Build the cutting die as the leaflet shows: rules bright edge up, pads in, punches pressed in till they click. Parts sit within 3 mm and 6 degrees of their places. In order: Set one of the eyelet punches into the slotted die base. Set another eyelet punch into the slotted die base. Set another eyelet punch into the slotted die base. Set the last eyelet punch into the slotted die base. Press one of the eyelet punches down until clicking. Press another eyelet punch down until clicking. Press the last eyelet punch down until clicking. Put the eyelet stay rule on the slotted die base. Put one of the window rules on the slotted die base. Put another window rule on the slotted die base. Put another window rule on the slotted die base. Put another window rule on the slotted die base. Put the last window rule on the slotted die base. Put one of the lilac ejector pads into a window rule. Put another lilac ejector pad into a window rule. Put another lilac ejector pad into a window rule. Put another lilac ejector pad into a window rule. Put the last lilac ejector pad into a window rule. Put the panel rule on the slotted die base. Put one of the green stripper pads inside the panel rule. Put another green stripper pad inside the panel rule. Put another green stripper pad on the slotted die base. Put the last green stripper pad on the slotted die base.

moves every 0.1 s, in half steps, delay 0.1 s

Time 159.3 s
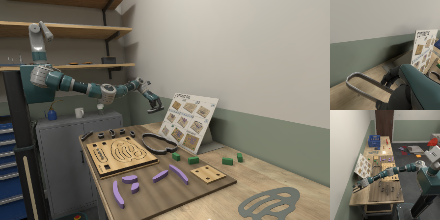C512 R478565620513597520585500447034t515522624i524570625m506570626r490543556l478542551e408528550

B482471501
B477462501
B473455501
B470450501
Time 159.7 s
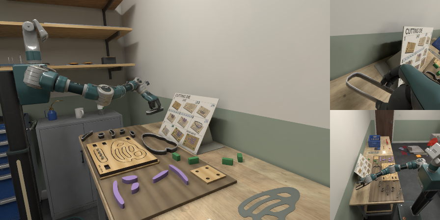C512 R477565602513597520585500447034t515522624i524570625m506570626r490543556l478542551e407528532

B469448501
R497498500 B469448501
B469450501
B471453501
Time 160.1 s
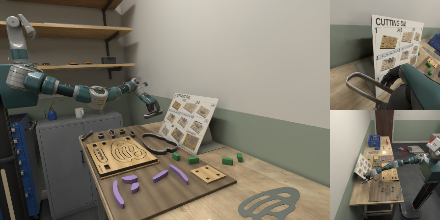C512 R475565577513597521585500447034t515522624i524570625m506570626r490543556l478542551e406528507

B475459501
Rt503523494m500489496 B480466501
B485475500
B491484500
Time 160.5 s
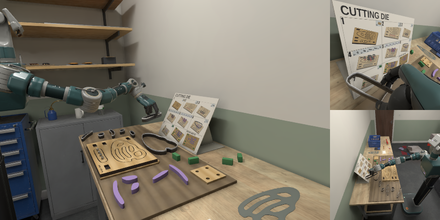C512 R474565560513597521585500448034t515522624i524570625m507570626r490543556l478542551e405528493

hold
hold
hold
hold
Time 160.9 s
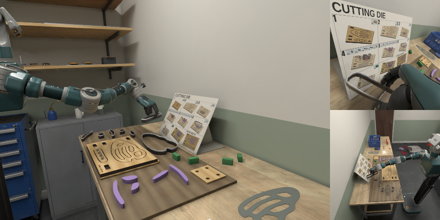C512 R474565559513597520585500448034t515522624i524570625m507570625r490543556l478542551e405528489

hold
hold
hold
hold
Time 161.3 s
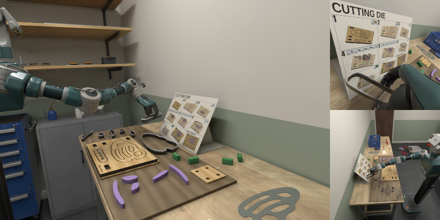C512 R474565558513597520585500448034t516522624i524570625m507570625r490543556l478542551e405528488

hold
hold
R493498496500498500500
R478502477500492500500
